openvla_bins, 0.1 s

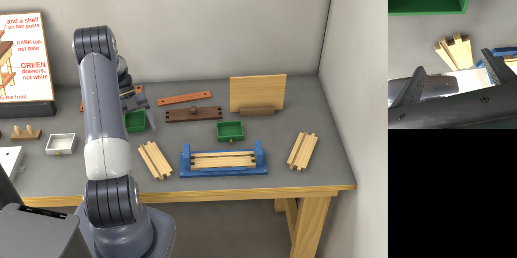R -174 10 1342, 36 93 7, 89 -36 28, 82. Base. Camera 984, -6 -72 -69

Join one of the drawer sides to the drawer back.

128 128 128 128 128 128 190 128 128 128
